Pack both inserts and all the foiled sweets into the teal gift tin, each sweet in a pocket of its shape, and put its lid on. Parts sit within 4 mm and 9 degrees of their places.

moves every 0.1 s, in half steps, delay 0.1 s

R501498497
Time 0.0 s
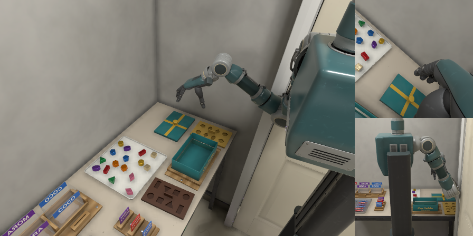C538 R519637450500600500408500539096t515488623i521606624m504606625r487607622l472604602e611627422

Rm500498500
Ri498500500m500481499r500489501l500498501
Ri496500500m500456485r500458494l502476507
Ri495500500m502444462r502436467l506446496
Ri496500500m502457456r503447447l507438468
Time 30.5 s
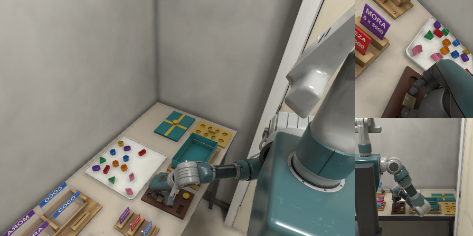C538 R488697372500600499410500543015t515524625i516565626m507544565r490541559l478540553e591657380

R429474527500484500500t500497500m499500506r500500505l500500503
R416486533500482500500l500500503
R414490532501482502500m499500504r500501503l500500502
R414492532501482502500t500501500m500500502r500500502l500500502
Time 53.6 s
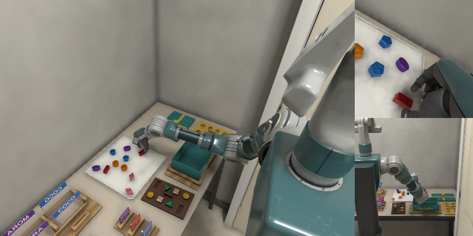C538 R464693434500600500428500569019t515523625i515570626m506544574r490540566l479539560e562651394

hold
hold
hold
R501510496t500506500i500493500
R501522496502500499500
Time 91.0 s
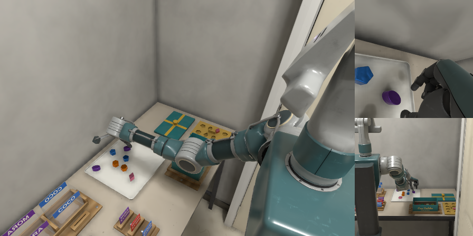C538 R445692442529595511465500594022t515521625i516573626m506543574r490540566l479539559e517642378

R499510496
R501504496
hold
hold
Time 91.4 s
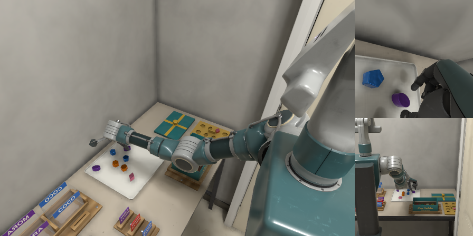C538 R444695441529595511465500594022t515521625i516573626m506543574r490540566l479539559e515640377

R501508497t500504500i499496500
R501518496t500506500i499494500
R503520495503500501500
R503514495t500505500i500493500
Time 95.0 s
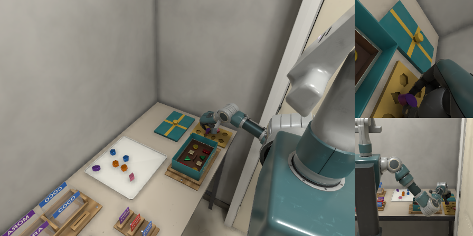C538 R549691466517595526416499555008t515530625i515561626m506544565r490542559l478541552e616644380

R537514484498488501500
R517516493498494501500
R505512496
hold
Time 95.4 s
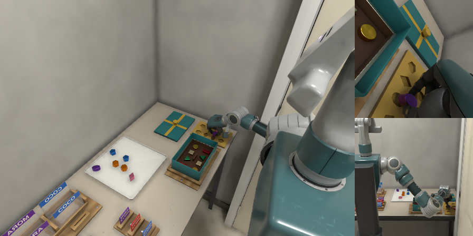C538 R554694464515595527413500550008t515530625i515561626m506544565r490542559l478541553e621642377

hold
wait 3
R497500499
R496500499500498500500
hold
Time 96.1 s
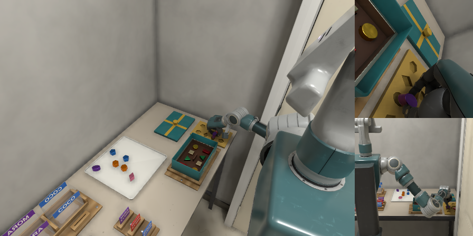C538 R554694464515595526413500550008t515530625i515561626m506544565r490542559l478541553e620642378

hold
hold
R497504499502504499500
R496512501502508499500
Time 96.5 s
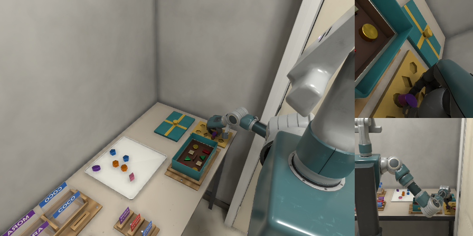C538 R553695464515595527413500550008t515530625i515561626m506544565r490542559l478541552e620642378

R496518499
R497520499
R499514498
hold
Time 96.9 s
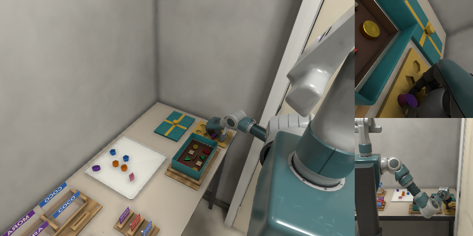C538 R553698464516595526415500552008t515530625i515561626m506544565r490542559l478541553e618644377

hold
R499498498
Rt501506499i501495499
R499500498t500502500i500498500
R499502498t500499500i500501500
Rt500498500
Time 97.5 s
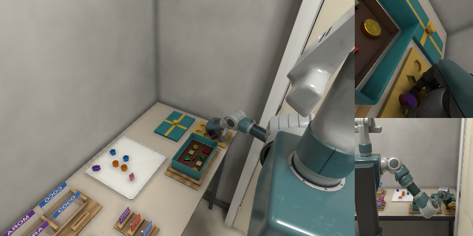C538 R553699464516595527415500552009t515529625i515562626m506544565r490542559l478541553e618644377

Rt500498500i500502500
Rt500498500i499503500
R499496498t500495499i499508499m500500501r500500501l500500501
R497474499t500492500i499513499m500499505r500500503
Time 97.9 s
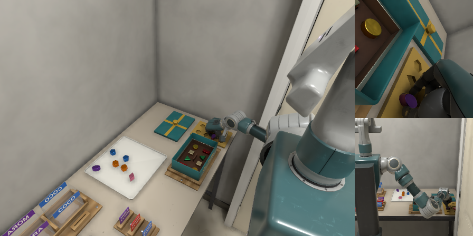C538 R553699464516595527415500552011t515527625i515562626m506544565r490542559l478541553e618644377

R495444497498502501500t500495499i500510499r500500504l501497503
R482418489497502503500t500498500i500504500m500500504l501498504
R467408475495502504500m500500505
R446418461495504504500r500500502l500499502
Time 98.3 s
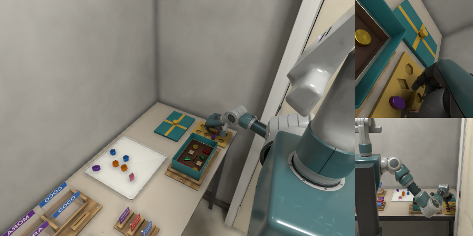C538 R551687463515596525415499553023t515521624i515574625m506543570r490541562l479539556e620642379

R427438450494504502500i500499500m500500502r500500502l500500502
R414464441492504502500m500501501
R409484437493502504500r500500501
R408496435493502504500r500499501l500500501
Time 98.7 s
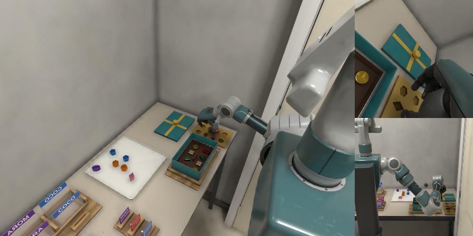C538 R536676452514597520417500555022t515521624i515573625m506543573r490541565l478539558e614644382

R408502435493502504500m500500501
R408504435493504504500
R408506435495504504500r500499501
R408506435495504504500r500500501
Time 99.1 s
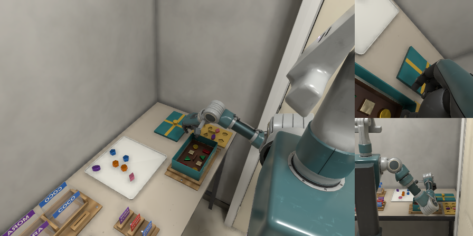C538 R519677441511598516418500557022t515521624i515573625m506543574r490541565l478539559e605649384

R408506435494502506500
R408504435494502506500
R410504434495502504500
R410504434495504504500
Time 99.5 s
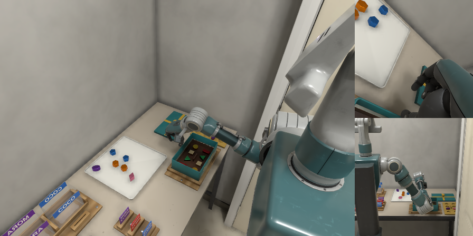C538 R501678428509599512419500559022t515521624i515573625m506543574r490540566l478539559e591655383

R410506434495504506500
R410506434494502506500
R410506434493502504500
R410512436493504504500
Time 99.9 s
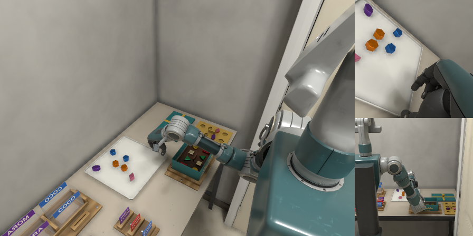C538 R482679415506599508420500560022t515521624i515573625m506543574r490540566l478539559e574660380

R412520435495504506500
R421532441495502506500
R434540450495502506500
R455548464495502506500
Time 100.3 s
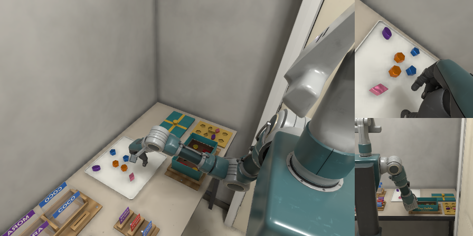C538 R462684402503600504422500562022t515521624i515573625m506543574r490540566l478539559e556663371

R474550477495502506500
R491542490495502504500
R499528496
R499512498
